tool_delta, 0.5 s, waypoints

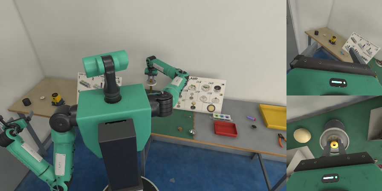R 58 940 1392, 0 100 1, 96 0 -28, 24. L -747 771 779, -24 21 95, 94 -19 28, 110. Base. Camera 1945, -1 62 78, 100 2 0

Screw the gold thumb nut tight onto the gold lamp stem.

R498501508500500546476 L500501500 B500500500
